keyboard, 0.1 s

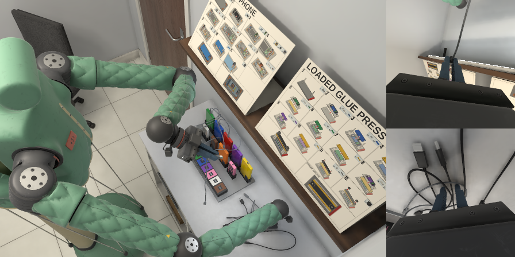R 288 1611 474, -22 98 -2, 8 -1 -100, 22. L 44 991 527, 84 50 -20, 23 0 97, 7. Base. Camera 1625, -2 84 54, 100 3 0

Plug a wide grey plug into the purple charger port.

R> z20 L> x7
